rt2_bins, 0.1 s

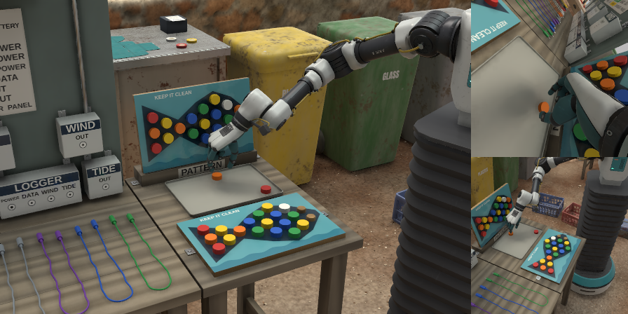R 374 -625 58, -6 -17 -98, 92 -39 1, 27, tips 15 18 125, 15 76 125, 6 43 74, -10 40 66, -21 39 59. Base. Camera 1484 490 850, -65 -62 -44, -69 72 1

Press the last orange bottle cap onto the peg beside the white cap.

0 127 124 124 127 129 126 183 128 128 128 128 128 128 128 128 128 128 128 128 128 128 128 128 128 128
